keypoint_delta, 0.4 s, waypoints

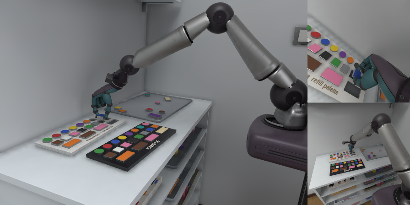R -195 319 936, 0 100 0, -93 0 36, 12, tips 15 28 124, 15 66 125, 7 44 63, -10 42 56, -22 41 51. Base. Camera 362, 1 27 96, 100 -5 0

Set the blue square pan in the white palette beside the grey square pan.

R498503498489500504512500496t501510497i501490498m500500500r500500500l500500500 B500500500
